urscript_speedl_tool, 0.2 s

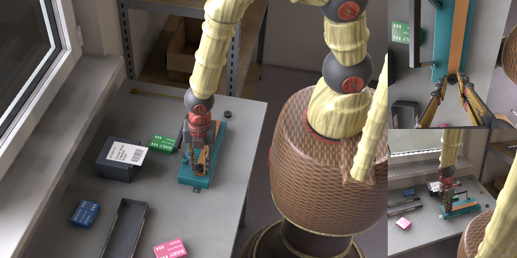R 1 1274 1060, 0 100 0, 100 0 -9, 26. Camera 2098, -1 72 69, 100 1 0

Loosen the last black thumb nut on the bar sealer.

speedl(in_tool([-0.001, -0.002, -0.001, 0.00, 0.00, -2.20]), a=5)
rq_move(215)
